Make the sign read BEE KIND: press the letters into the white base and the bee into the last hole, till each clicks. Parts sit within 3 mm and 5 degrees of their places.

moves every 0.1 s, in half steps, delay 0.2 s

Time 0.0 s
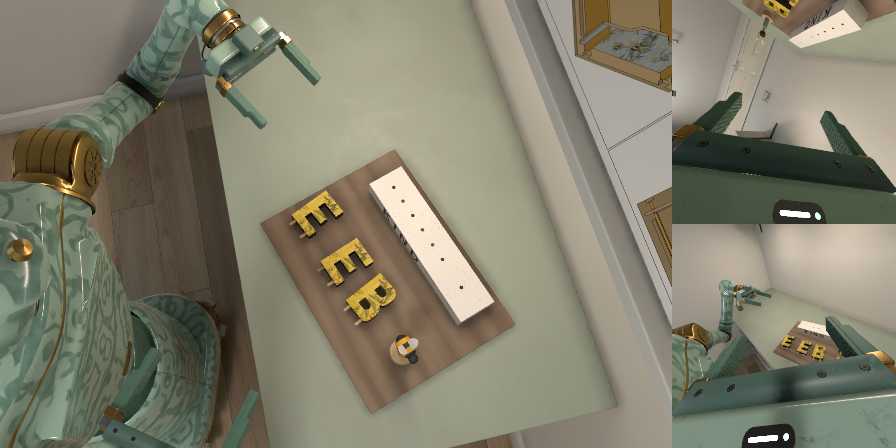C570 R462672267537524590593496463110e452720180 L479709371568530433565518574110e402752405

hold
B500504500
B500514500
L499500503 B500527500
R500498507 B500538500
B500544501
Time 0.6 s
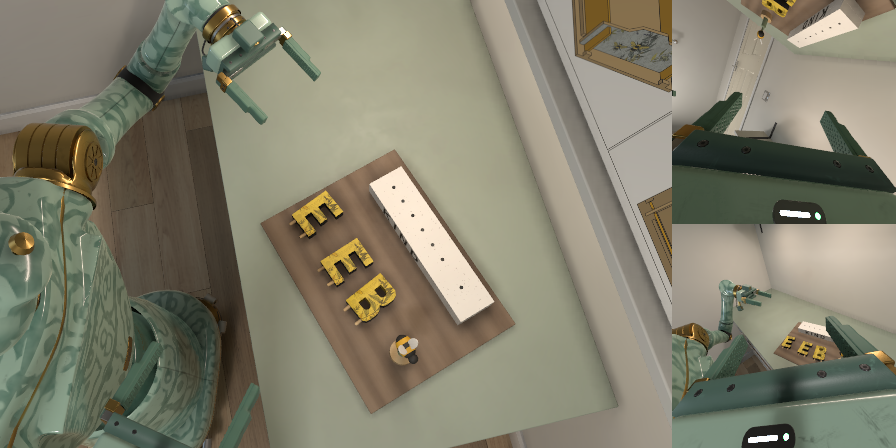C570 R462672272537523590593496463110e452720187 L480708377568530433565518574110e402752411

B500544501
B499540500
R498500497 B499532500
B500520500
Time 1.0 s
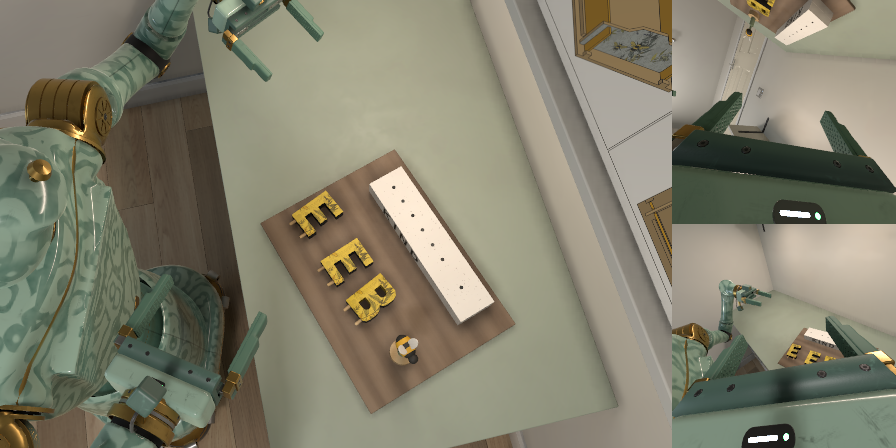C570 R463671292537524590593496463110e453720205 L481709396568530433565518574110e403752429

hold
hold
hold
hold
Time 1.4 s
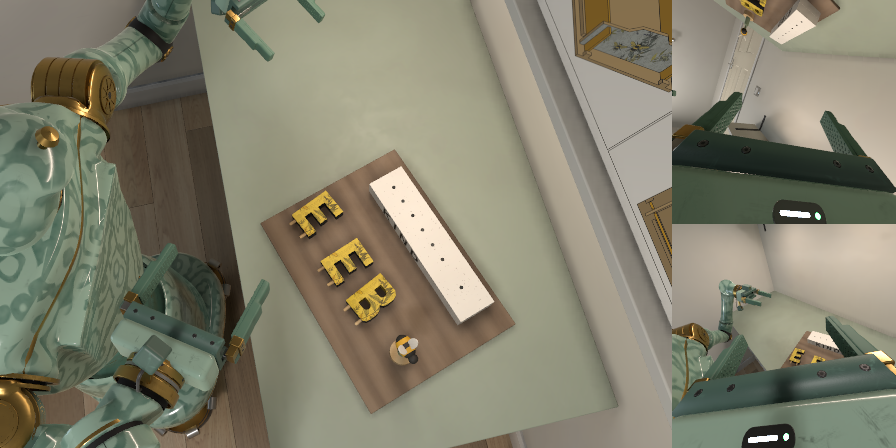C570 R463672296537523590593496463110e453720210 L481708400568530433565518574110e403752434

L499500503
hold
hold
hold
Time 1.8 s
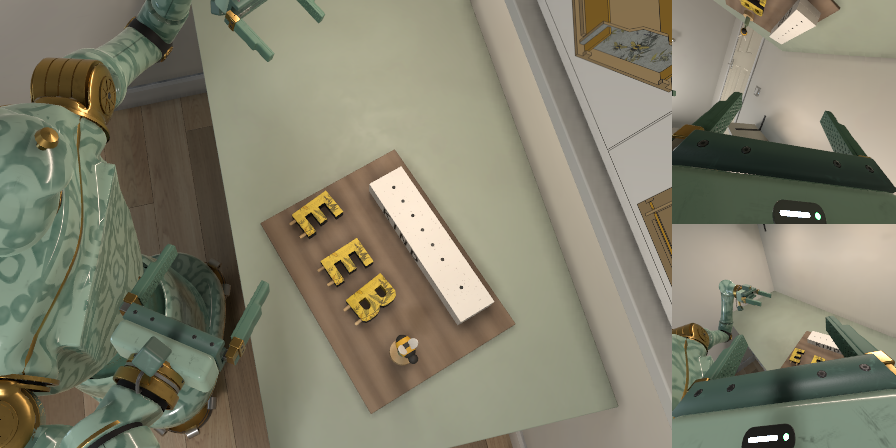C570 R463672296537524590593496463110e453720210 L481708401568530433565518574110e403752435

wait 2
L501498494497502502500
L507498489493502507500
L513500483488504510500
L516498476484506515500e529502494
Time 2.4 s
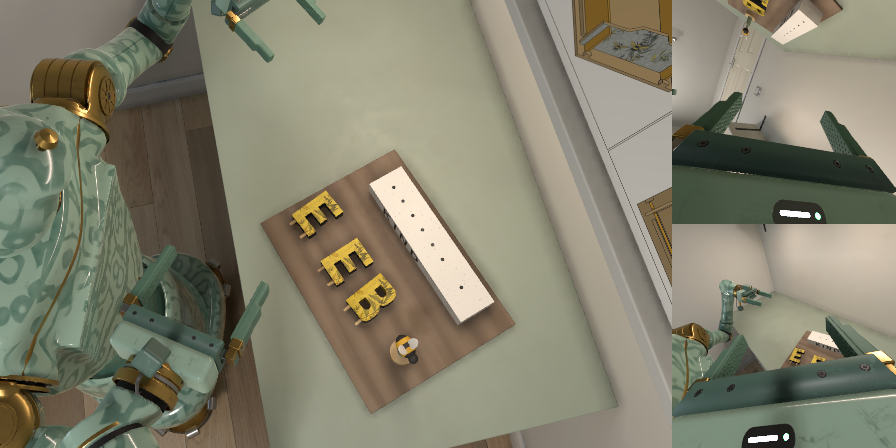C570 R463672296537524590593496463110e453720210 L482708400567530432565522573110e404752435

L519498469480506520500e538500493
L522496463478508526500e542496495
L524496456478508528500e545492496
L526496448476510534500e550490492
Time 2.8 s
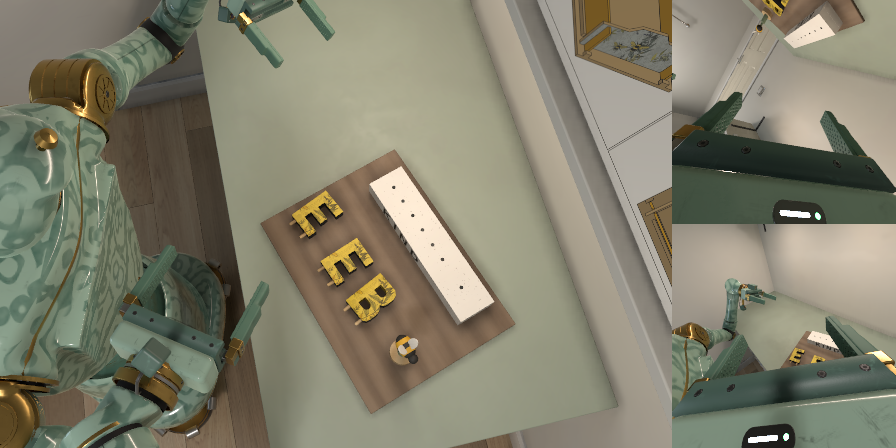C570 R463672296537524590593496463110e453720210 L487708392557529423563544564110e411752434

L526496444477510538500e554486492
L527494438478510544500e560480490
L527494434482510549500e562476489
L525494430484508553500e562470489
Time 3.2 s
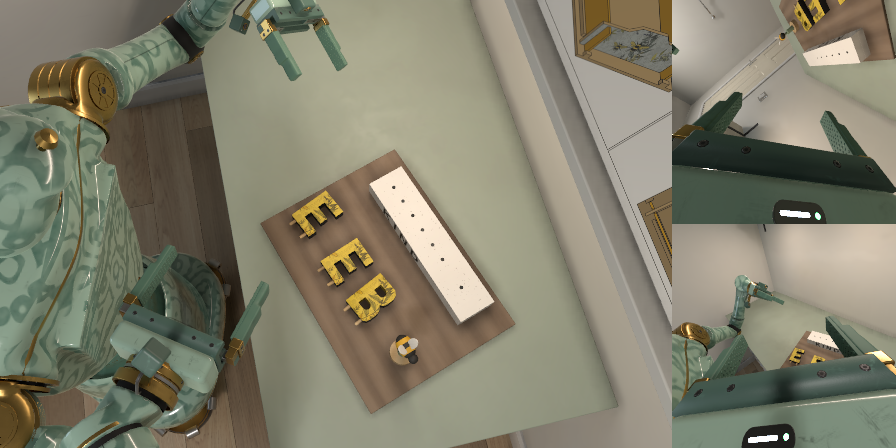C570 R463672297537524590593496463110e453720210 L492707381544531415552569551110e424748432

L522494427489506557500e562464489
L521498428495504560500e561456488
L520500431499500562500e556450488
L519502436504494563500e553446490
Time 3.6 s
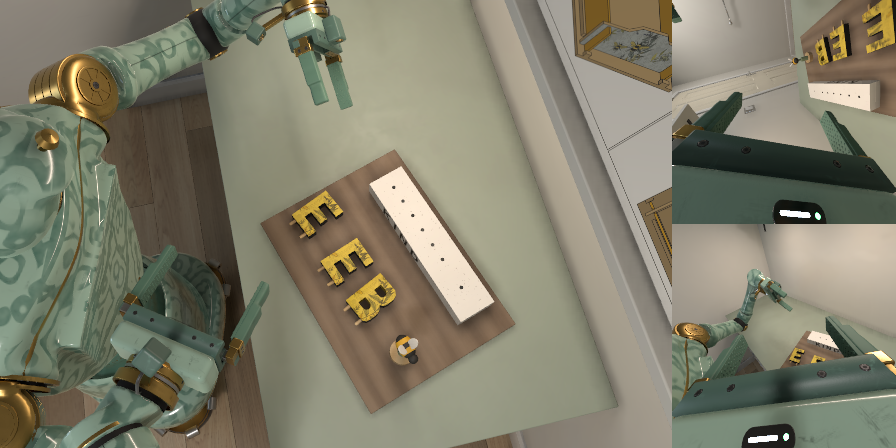C570 R463672297537524590593496463110e453720210 L497707365524539411519588544110e438740429

L516506443511488562500e550440490
L517510452515482561500e544436491
L518512461518476562500e540430492
L520514471522470562500e533428493
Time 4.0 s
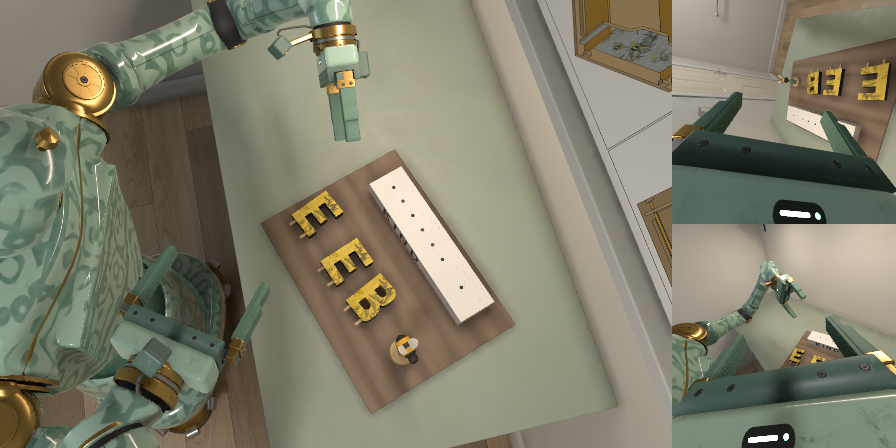C570 R463672296537524590593496463110e453720210 L501708352510554416474583550110e449727427

L522514486526464557500e526426493
L523514499528458551500e518426495
L525512510526452550500e512426497
L527510521526448545500e507430496
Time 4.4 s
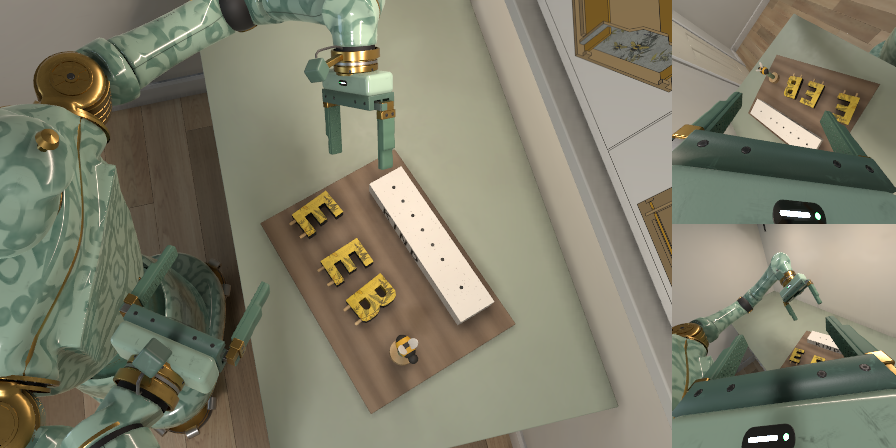C570 R463672296537524590593496463110e453720210 L506712349503571430429551549110e455711425

L527506532526448538500e501434497
L526502541523446533500e496436500
L524498546520444528500e490442504
L525494551519444523500e488446503
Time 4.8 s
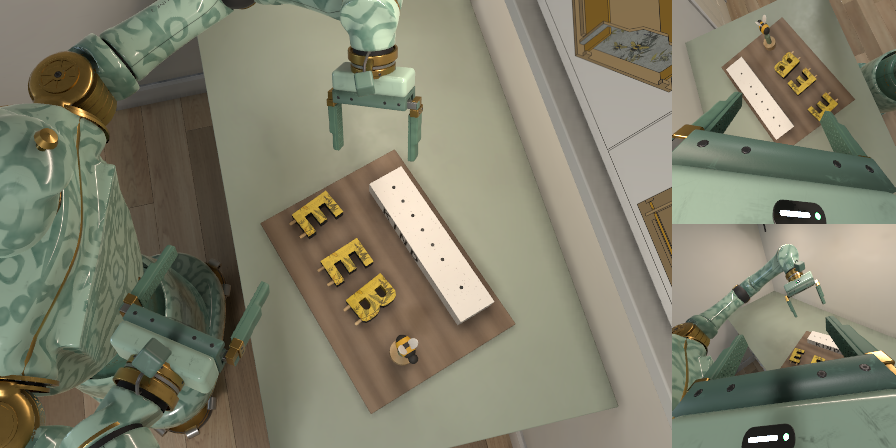C570 R463672296537524590593496463110e453720210 L512714355505584446404519520110e455696425

L521492553517448520500e488450500
L517488553513452518500e488456500
L514486553511454514500e487460501
L514488548512458511500e488468503
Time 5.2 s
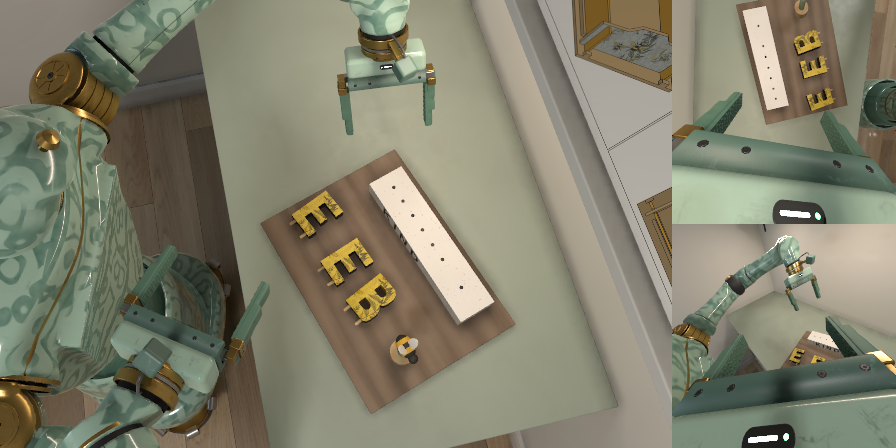C570 R463671296537523590593496463110e453720210 L517712367510591460402503481110e453685425

L509488541510466508500e488472500
L506490532506474506500e490478499
L504490526502480503500e491480501
L503496517502486503500e494492502
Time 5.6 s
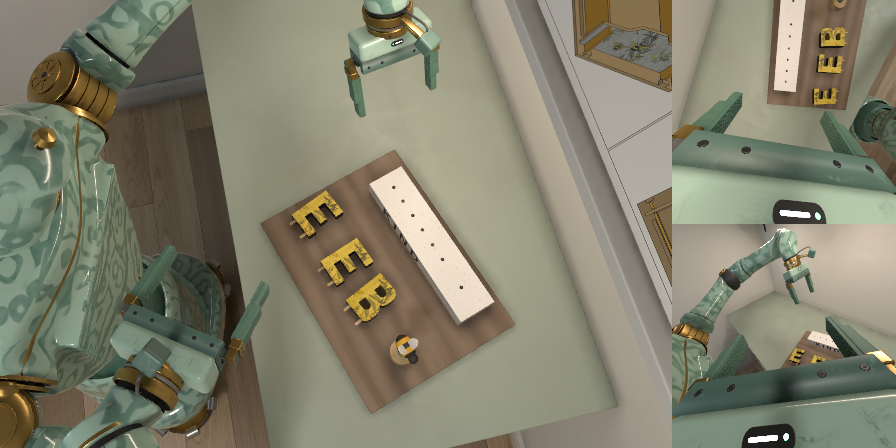C570 R463671296537523590593496463110e453720210 L520710376514594469411498455110e450679425

L500494507
L497498502
hold
hold
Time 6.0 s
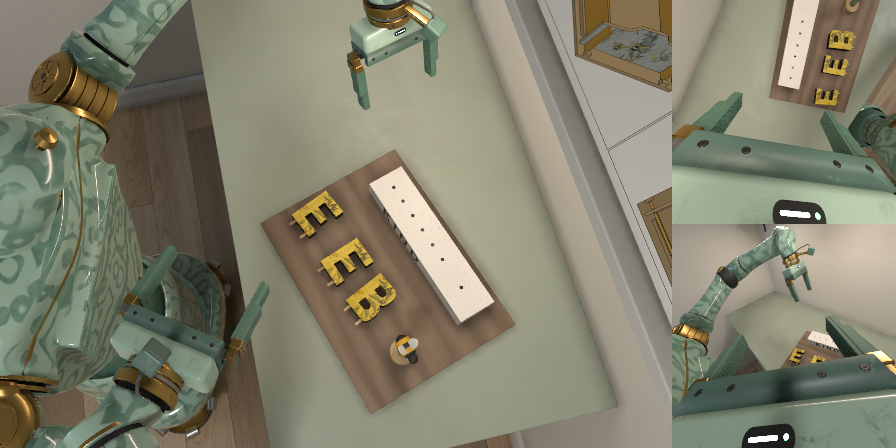C570 R463671296537524590593496463110e453720210 L520709379514595471414497449110e450678425

R506506506495504503460
R515516512491508508460
R527528521485512514460
R534536528480516517487
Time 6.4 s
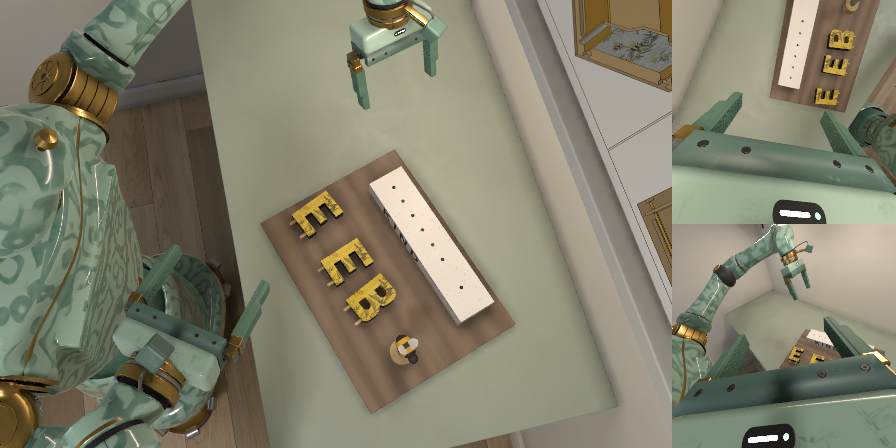C570 R465673298539528588592498460074e454718210 L520709379514595471414497449110e450678425

R539540532477520519500
R539540532475522520500
R540540529475522520500
R539542528475520520500
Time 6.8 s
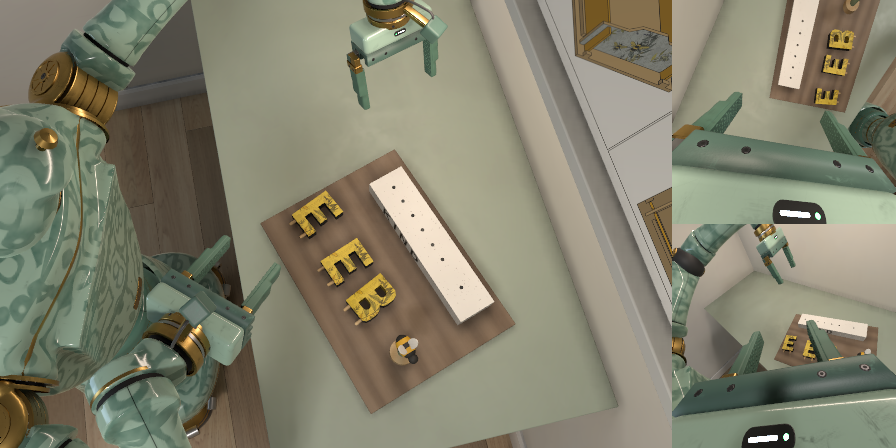C570 R474682305545548576585503448061e457708214 L520709379514595471414498449110e450678425

R537542529475520520500
R538540530475520520500
R538538530477520519500
R537540529477520519500
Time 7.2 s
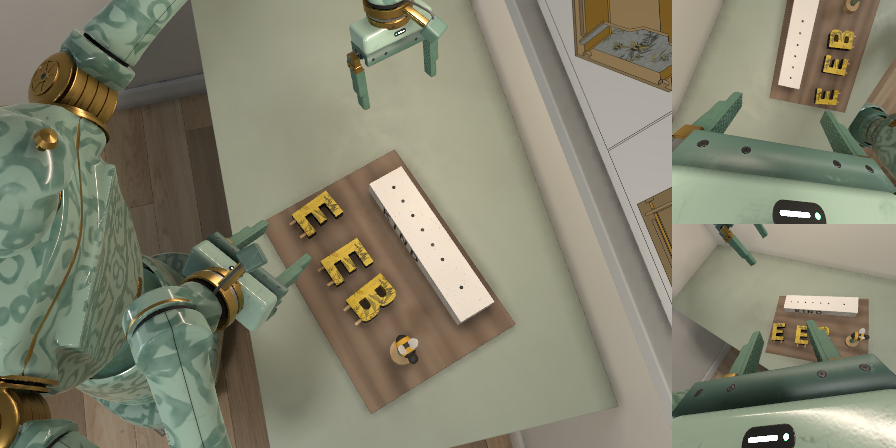C570 R482691311545567558576505435061e462698222 L520709379514595471414498450110e450678425

R535540530475520520500
R535538530475522520507
R534538528477522519500
R533542526478518518500
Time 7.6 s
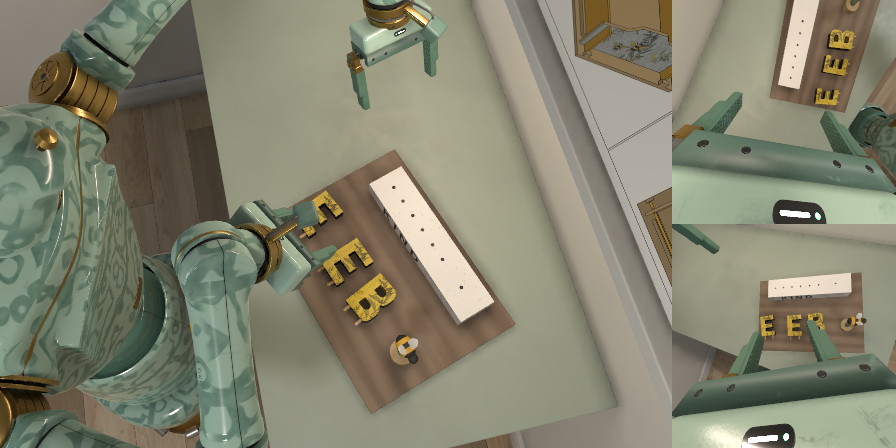C570 R491700318541583538564503424068e465690234 L520709379514595471414498450110e450678425

R529558524485512514500
R522576519491508508500
R517594515e512560519
R514600515e510572508
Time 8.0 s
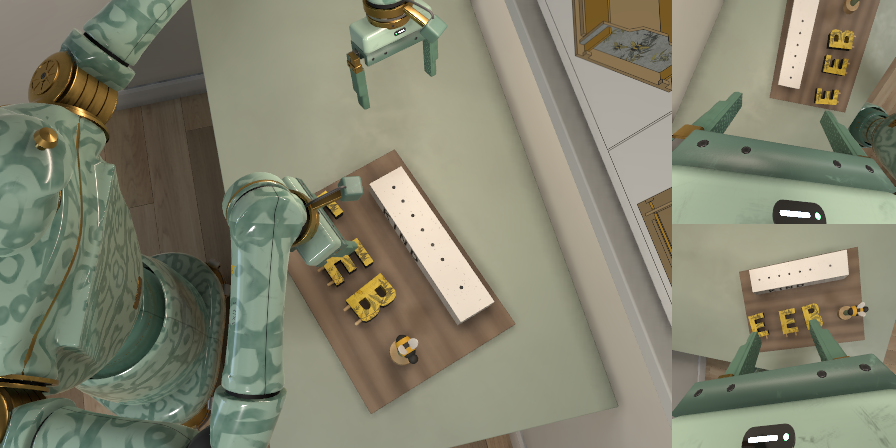C570 R497713323534591523556500417068e467690244 L520709379514595471414497449110e450678425

R513602513
R512602511500500500500e500554500
R510602512e498550501
R509600511e497548502
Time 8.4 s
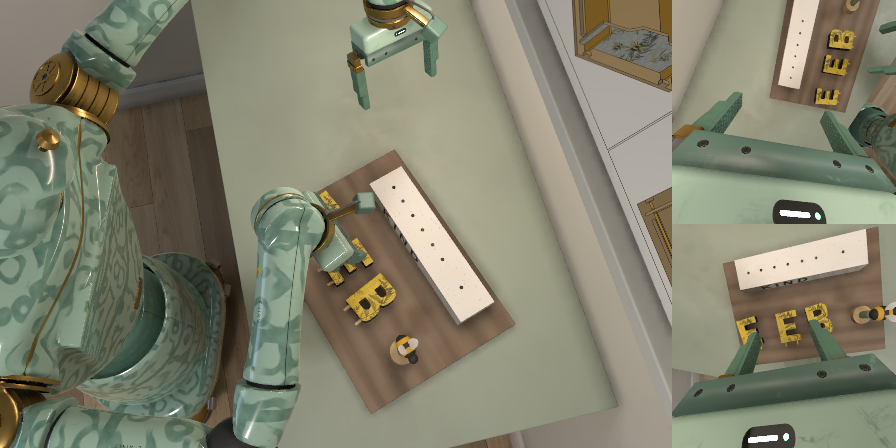C570 R501736327534591523555500417068e468704245 L520709379514595471414497450110e450678425

R507592507e497540499
R502580503
R500562500
R500542500
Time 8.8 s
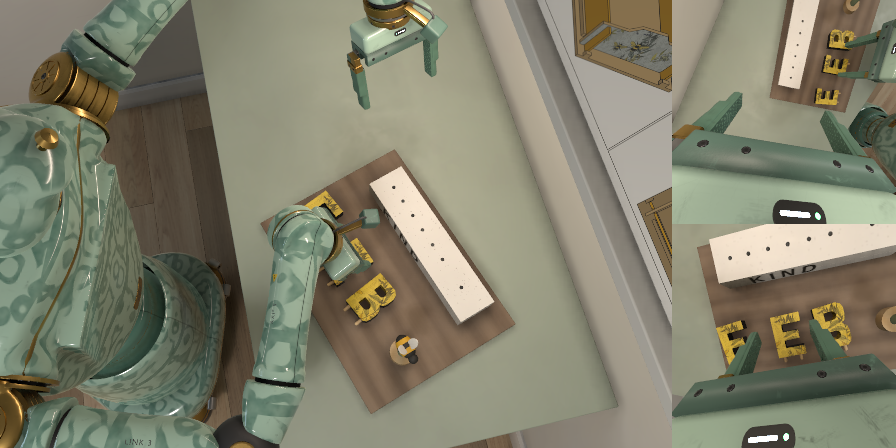C570 R503756328534591523555500417068e467714246 L520709379514595471414497449110e450678425

R498520501500498500500
R497504499
hold
hold
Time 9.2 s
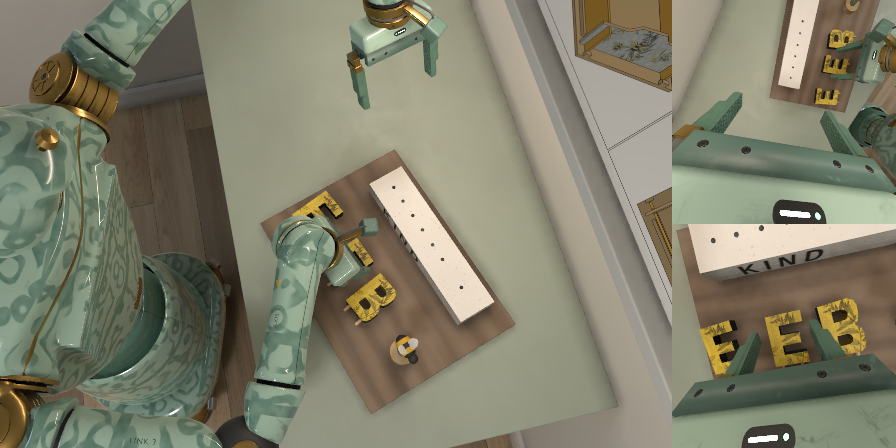C570 R503762328533591523556500417068e467718246 L520709379514595471414497450110e450678425

R500498500
hold
hold
R498496501
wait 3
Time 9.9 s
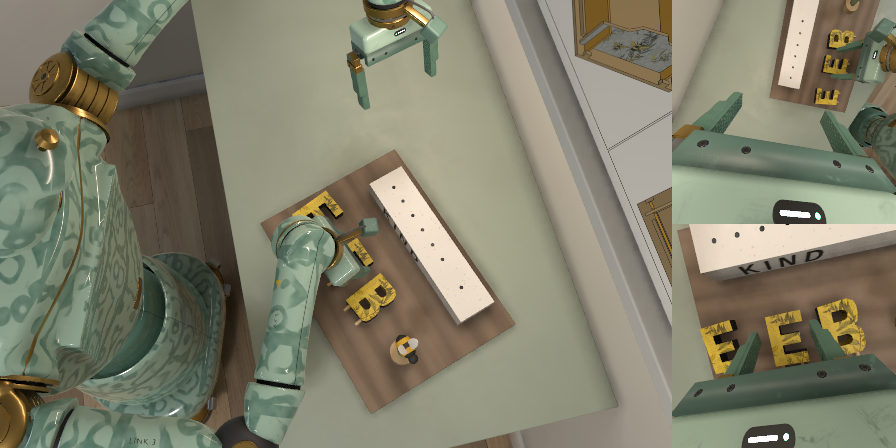C570 R503762329533591523556500417068e467717246 L520709379514595471414497450110e450678425

R489494493500500500493
R475490487
R468486483
R469486484
R482492490500500500500
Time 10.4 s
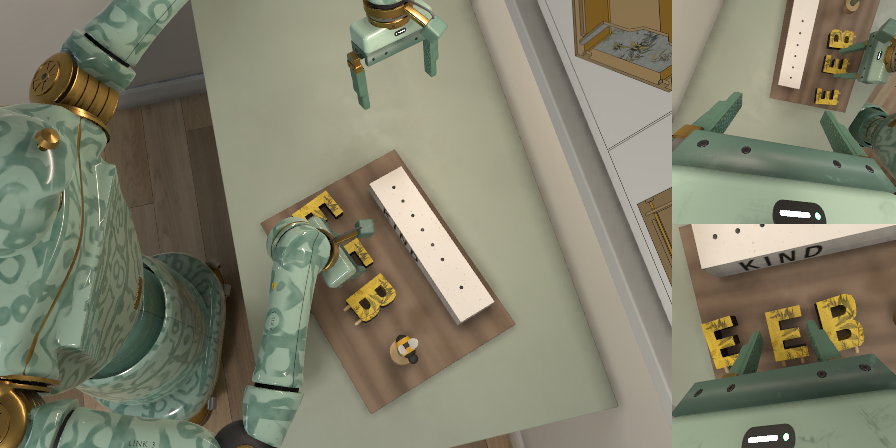C570 R500760327534591523556500417061e466716243 L520709379514595471414497450110e450678425

hold
hold
R501506502
R502512503
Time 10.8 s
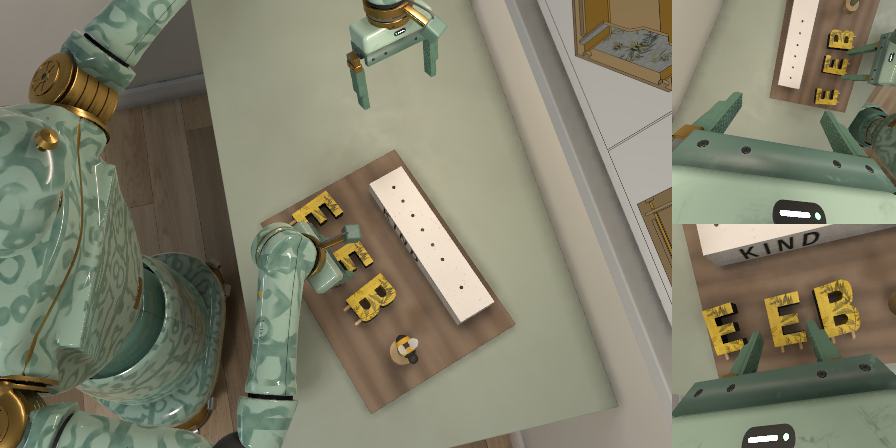C570 R497759325534591523556500417061e466716241 L520709379514595471414497450110e450678425

R506524506e500506507
R511534507e501502509
R513534509
R510530508
